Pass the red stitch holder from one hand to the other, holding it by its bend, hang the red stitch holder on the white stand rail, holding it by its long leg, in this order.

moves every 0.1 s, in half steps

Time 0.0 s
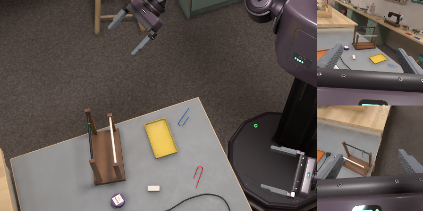C559 R463792478430550449438491578110e551763577 L568826388406507533532487594110e691847405

R504498502 L502498502
L496510504498502498500
L485526511494504494460
R502498500 L471544518489508489460
L457562523485510485460
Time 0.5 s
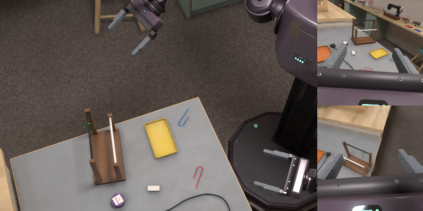C559 R463792478430550449438491578110e551763577 L563833391408515537536491593086e688846403

L452574527483512481460
L450578529481516479460
L452578531479518479460e436494472
L452578533479518479463
L454580535478518477500
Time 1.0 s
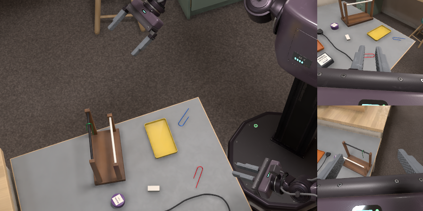C559 R463792478430550449438491578110e551763577 L548856399420539546549500587014e673844395

L456580535478520475500
L458578537478522475500
L461578539478526475500
L465576538478528475500
L468572538478526475500e401456491
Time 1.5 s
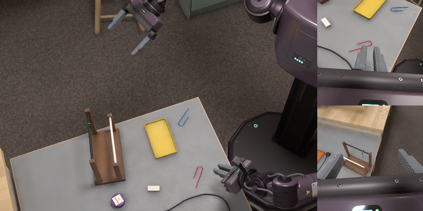C559 R463792478430550449438491578110e551763577 L536878410445566551569502572013e649838390

L476558534482522477500e415452492
L486538523487518483500e433456494
L495520512491510491500e458470497
L500506504496504496500
hold
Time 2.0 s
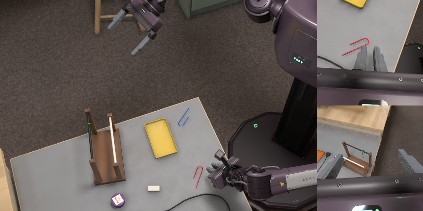C559 R463792478430550449438491578110e551763577 L532886414459576551577500563013e634828388

hold
hold
hold
hold
L504498504
hold
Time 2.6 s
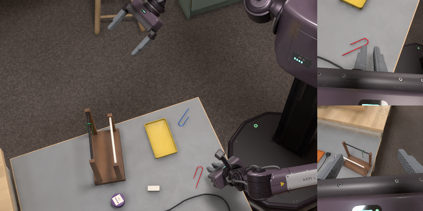C559 R463792478430550449438491578110e551763577 L533886415459576551577500563013e635829388

hold
L502500502
L493510511
L483524519
L478536528
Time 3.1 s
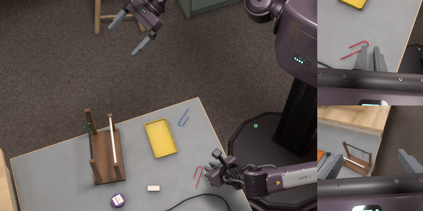C559 R463792478430550449438491578110e551763577 L530890417459576551577500563013e632829390

L476542530
L480540525
L485534517
L493524511
L498516506
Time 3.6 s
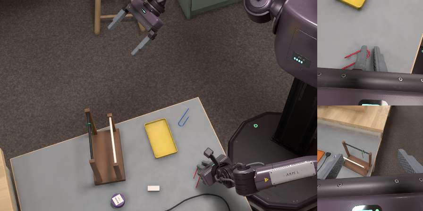C559 R463792478430550449438491578110e551763577 L525900422459576551577500563013e626831396

hold
hold
hold
L502500502500500500487
hold
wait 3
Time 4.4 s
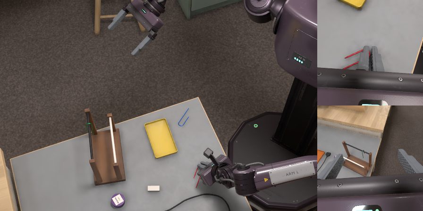C559 R463792478430550449438491578110e551763577 L525900422459576551577500563003e625831396

hold
hold
hold
R513508485498498494460 L504480500502494498500
R526522468497494486460 L504456500506486496500
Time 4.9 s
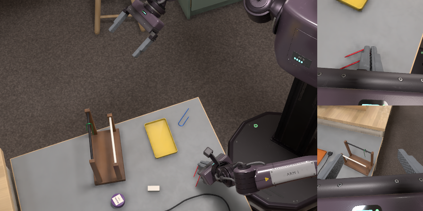C559 R464794476432552448436494577110e551763577 L525897423458575550575498566002e626831396

R537534451497490478460 L498430500515470489500
R546544439494488472500 L496414500523456482500
R551550430494486468500 L490406497527450480500e508504499
R555554428494486464460 L486402497531446478500e498502504
R555554430495486462460 L480404497533442478500
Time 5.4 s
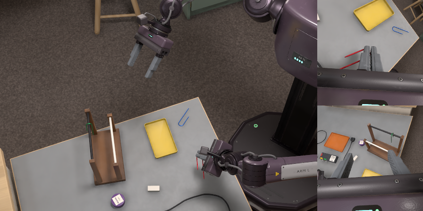C559 R477807458457566438429518568070e537765572 L521873422449572547536469588002e630832394

R556554432495486460460 L474408494535442478500
R556554432497484458460 L470414494537442477500
R556554434499484458462 L464418494539442479500e472476500
R554554438499486456500 L457426493541442481500e470472500
R552552440501486456500 L453432489541444481500e465476510
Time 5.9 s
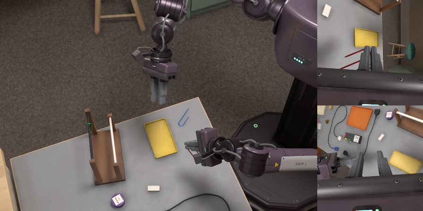C559 R491823440495575434434548558026e518776559 L511851419438567541479436574002e624828395

R550548444503486458500 L449438489541444483500
R549548451505486458500 L445446490543446483500
R545544459505486458500 L441452488543448485500
R540538463505486462500 L441460488541452487500
R532528474506490470500 L453470491533462490500
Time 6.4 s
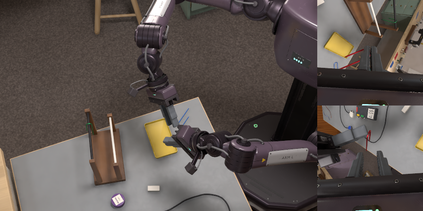C559 R502835427533572439450568554026e505798540 L494838416430562535443422525002e613821400

R523518482505494480500 L468480494524474492500
R514508493501496490500 L486488497512486497500
hold
hold
hold
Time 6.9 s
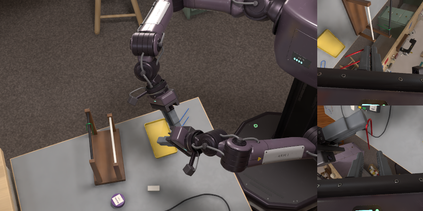C559 R504837425540570441454571553026e503802535 L491836415428561534440421513002e610819402

R502498500
hold
L504498500
hold
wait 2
R513512489
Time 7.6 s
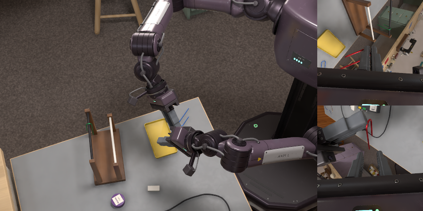C559 R504837425540570441454571553026e503802535 L491836415428561534440421513002e610819402

R520526475498502500500
R522532470
R520528475498502500500
R513514485
R508502497
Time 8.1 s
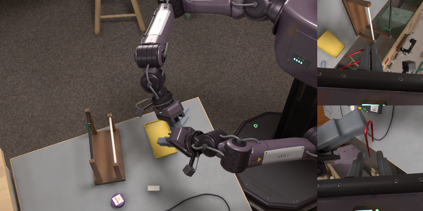C559 R509844419539569440455572553026e503806532 L491836415428561534440421513002e610819402

hold
R504498502500500500474
hold
hold
hold
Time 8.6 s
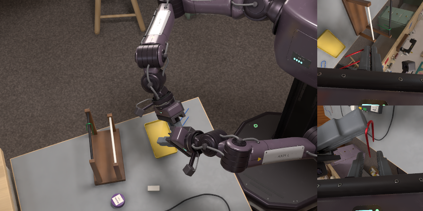C559 R509844419539569440455572553026e503806532 L491836415428561534440421513002e610819402

R502498502
hold
hold
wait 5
R506496502
hold
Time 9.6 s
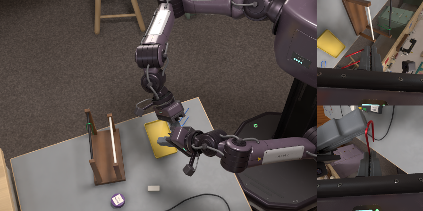C559 R509844419539570440455572553001e503806532 L491836415428561534440421513002e610819402

hold
hold
L504498500500500500511
hold
hold
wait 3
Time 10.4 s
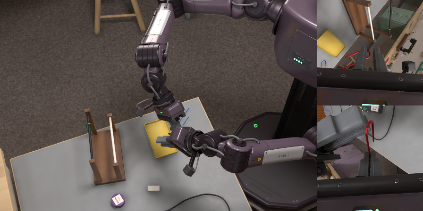C559 R509844419539569440455572553001e503806532 L491836415428561534439422513013e610819402

L510492497
L524482492
L539470485
L551458479
R496502506500502504500 L551458479e522492472
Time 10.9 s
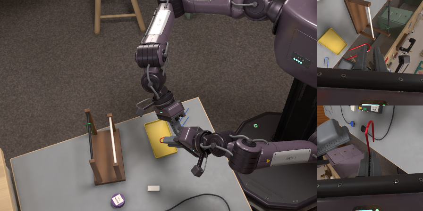C559 R509844419539569440455572553001e503806532 L498830412428561534440421513013e614820399

R481512517499504510500 L539466483e522484468
R460522531497508520500 L526478492500500500500e514484475
R441534540498512530500 L512490499
R431540545498514536500
R427542545499514540500
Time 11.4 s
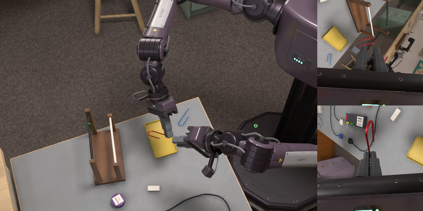C559 R496852427518575436445561556001e506798543 L503825409428561533439422513013e618818394

R427542541501514542500
R430540535503516542500
R434538529503516544500
R437536522503516544500
R441534516505518544500
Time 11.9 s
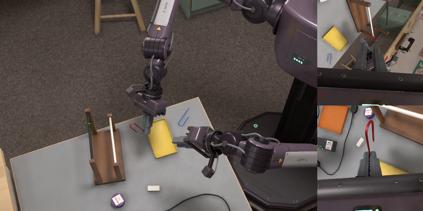C559 R476863436478575438433535566001e509790550 L503825409428561534439421513013e618818394

R445532510507518544500
R452530503507516542500
R458526497509516540500 L504498500
R468520496508514534500
R478514493506512524500
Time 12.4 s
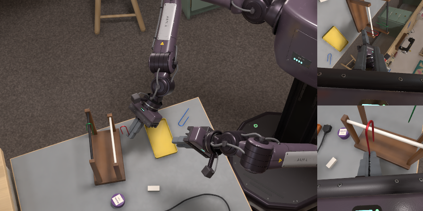C559 R462871437443564449437505577001e508800546 L503825409428561534439422513013e618818393

R490508495505508516500
hold
hold
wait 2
R502498500
hold
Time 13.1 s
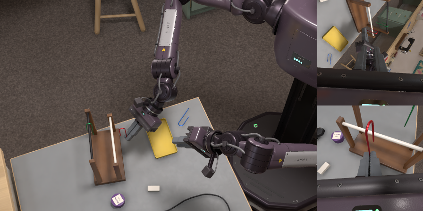C559 R460873436437562453439499579001e508804544 L503825409428561534439422513013e618818393

R502498498
L504498502
hold
hold
R488500497498500500500
R476504494
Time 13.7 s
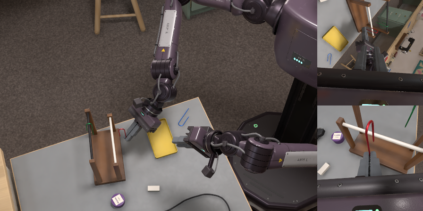C559 R459873435437561452439500579001e508805544 L503825409428561534440421513013e618818394

R472504494
R476502496
R480504497e497510488
R486506497e497510488
R490508499e497508490
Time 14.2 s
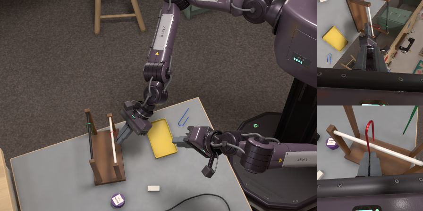C559 R452875434437561452439500579001e507807541 L503825409428561534440421513013e618818394

R494514500e499512490
R498522500
R502528500
R502530502
R504530502
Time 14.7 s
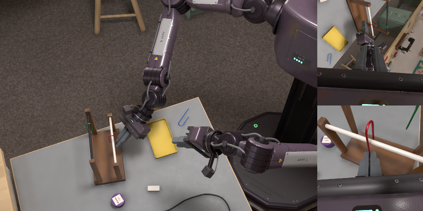C559 R451882433437561452439500579001e507811540 L503825409428561534439422513013e618818394

R504528502
R504522500
R502516500
R502510502
hold
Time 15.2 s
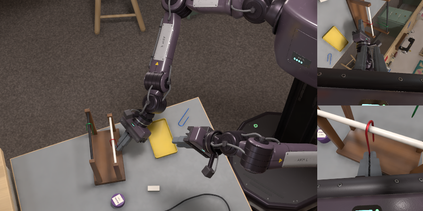C559 R451888433437561452439500579001e508814538 L503825409428561534439422513013e618818394

hold
R504498500
hold
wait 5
R502498502498500502514
hold
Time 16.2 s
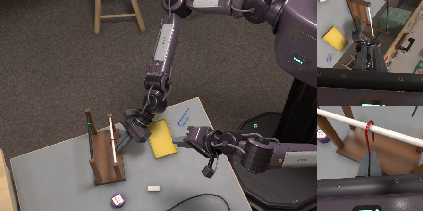C559 R451888434437560452439500579001e508814538 L503825409428561534439421513013e618818394

R504498502500500500500
hold
hold
hold
R511492507
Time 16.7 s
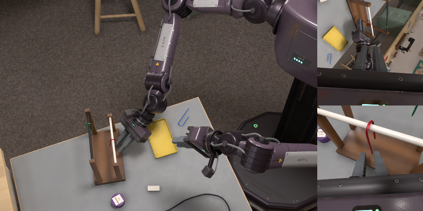C559 R451888434437561452439500579015e508814538 L503825409428561534439422513013e618818394

R523486516
R540474529
R555462540
R561454546
R559450544
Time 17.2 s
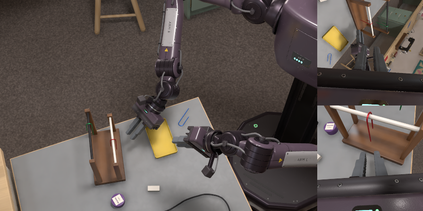C559 R464879444437561452439500579015e509801547 L503825409428561534440421513013e618818394

R551456537
R540466527
R525478516
R511490507
hold
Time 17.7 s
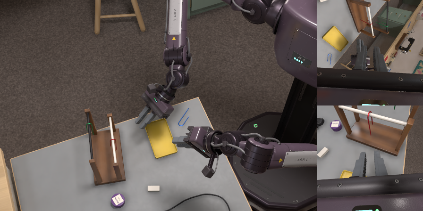C559 R471873449437561452439500579015e510789551 L503825409428561534440421513013e618818394

hold
hold
hold
hold
hold
